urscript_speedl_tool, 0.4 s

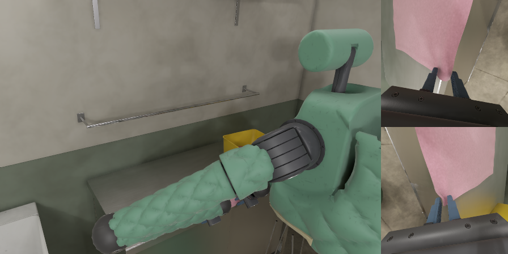R 275 938 1206, -33 79 52, -43 -62 66, 16. L 80 939 1079, -33 79 52, 43 62 -66, 33. Base. Camera 948, 1 40 92, 100 -3 0

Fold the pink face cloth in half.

speedl(in_tool([0.000, 0.004, -0.004, 0.00, 0.00, 0.00]), a=5) # right
rq_move(237) # right
speedl(in_tool([0.001, -0.006, -0.004, -0.01, 0.00, 0.02]), a=5) # left
rq_move(230) # left
set_base([0.000, 0.000, 0.000])
